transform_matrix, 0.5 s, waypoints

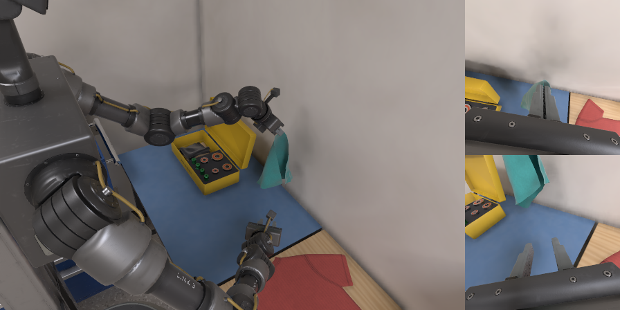R 603 -115 125, 65 58 -50, 69 -73 5, 35. L 745 51 369, 64 -1 -76, -1 -100 0, 1. Base. Camera 88 -672 1072, 41 64 -65, 85 -52 3
right matrix: 0.336 0.685 0.646 0.603 0.373 -0.727 0.577 -0.115 0.865 0.047 -0.500 0.125; gripper: 0.035
left matrix: 0.765 -0.008 0.645 0.745 -0.003 -1.000 -0.008 0.051 0.645 0.004 -0.765 0.369; gripper: 0.001
base: 0.000 0.000 0.000

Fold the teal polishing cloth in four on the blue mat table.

left matrix: 0.764 -0.009 0.645 0.744 -0.003 -1.000 -0.009 0.051 0.645 0.005 -0.764 0.369; gripper: 0.000
